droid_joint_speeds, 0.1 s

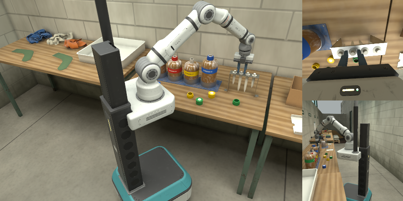R joints 7 49 81 0 50 -41, 692 -84 168, 1 -1 -100, 55 -83 1, 28. Torso joints 530. Base. Camera -424 -978 966, 36 72 -60, 87 -49 -8

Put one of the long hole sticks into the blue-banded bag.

[0.00, 0.00, 0.00, 0.00, 0.00, 0.00, 1.00, 0.000, 0.000, 0.000, 0.00]
